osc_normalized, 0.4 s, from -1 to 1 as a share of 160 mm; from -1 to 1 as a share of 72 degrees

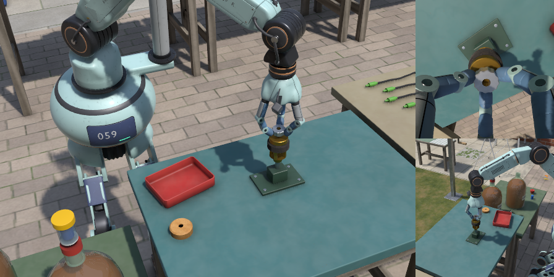R 445 366 163, -1 0 -100, -87 -49 1, 24, tips 0 -21 145, 21 11 146, -12 9 143. Camera 1332 -69 871, -77 22 -60, 31 95 -5

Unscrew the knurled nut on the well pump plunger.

[-0.011, 0.014, -0.002, 0.001, 0.002, 0.006, 0.88, 0.000, 0.000, 0.000, 0.000, 0.000, 0.000, 0.000, 0.000, 0.000]
